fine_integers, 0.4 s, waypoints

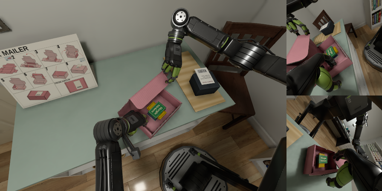R 540 -113 996, 16 37 -92, -84 54 7, 66, tips 15 9 124, 24 89 125, 6 91 125, -10 41 66, -21 39 60. L 474 141 888, 2 4 -100, 1 100 4, 52, tips 15 -14 124, 24 -81 126, 6 -80 125, -10 -40 66, -21 -39 60. Base. Camera 344 233 1471, 35 -35 -87, -71 -71 0
54030,-11337,99600,-13201,24679,3648,6602,1503,870,12416,2371,8868,12539,619,9076,12493,-972,4061,6579,-2140,3932,5953,47362,14099,88831,170,31210,582,5162,1459,-1368,12405,2373,-8072,12558,641,-7989,12480,-975,-4036,6621,-2132,-3917,6005,0,0,0

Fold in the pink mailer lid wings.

54240,-11299,99388,-13165,24693,3587,5966,1508,748,12418,2384,8492,12525,670,8521,12479,-969,4061,6616,-2157,3937,5984,47246,14347,87322,75,31372,1169,5968,1453,-1371,12405,2380,-8091,12484,441,-9689,12880,-980,-3989,6544,-2116,-3916,6015,0,7,6
